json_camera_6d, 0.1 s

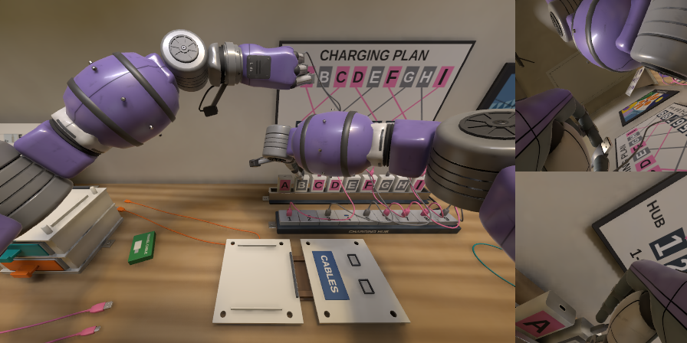R 138 3 594, 44 68 58, 17 -70 69, 9, tips 15 30 125, 15 64 126, 6 43 74, -10 41 69. L 85 -205 391, 61 -38 69, -79 -33 52, 4, tips 17 -33 106, 19 -59 107, 7 -45 63, -10 -43 57. Base. Head 0 33. Camera 440, 0 -84 -54
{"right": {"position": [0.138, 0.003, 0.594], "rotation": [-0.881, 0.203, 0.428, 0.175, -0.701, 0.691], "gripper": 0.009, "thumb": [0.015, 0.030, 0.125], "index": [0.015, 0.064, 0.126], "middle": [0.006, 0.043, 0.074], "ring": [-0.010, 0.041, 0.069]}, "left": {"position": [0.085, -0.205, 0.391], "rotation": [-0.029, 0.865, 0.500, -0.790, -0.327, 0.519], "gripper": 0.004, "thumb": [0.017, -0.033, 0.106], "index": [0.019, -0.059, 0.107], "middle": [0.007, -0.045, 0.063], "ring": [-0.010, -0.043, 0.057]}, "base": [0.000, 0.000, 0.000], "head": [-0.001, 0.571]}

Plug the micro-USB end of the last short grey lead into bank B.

{"right": {"position": [0.134, -0.005, 0.589], "rotation": [-0.842, 0.303, 0.447, 0.131, -0.689, 0.713], "gripper": 0.012, "thumb": [0.015, 0.028, 0.125], "index": [0.015, 0.067, 0.126], "middle": [0.006, 0.043, 0.074], "ring": [-0.010, 0.041, 0.068]}, "left": {"position": [0.085, -0.205, 0.391], "rotation": [-0.029, 0.865, 0.501, -0.790, -0.327, 0.519], "gripper": 0.000, "thumb": [0.017, -0.036, 0.105], "index": [0.019, -0.055, 0.105], "middle": [0.007, -0.045, 0.063], "ring": [-0.010, -0.042, 0.056]}, "base": [0.000, 0.000, 0.000], "head": [-0.001, 0.571]}
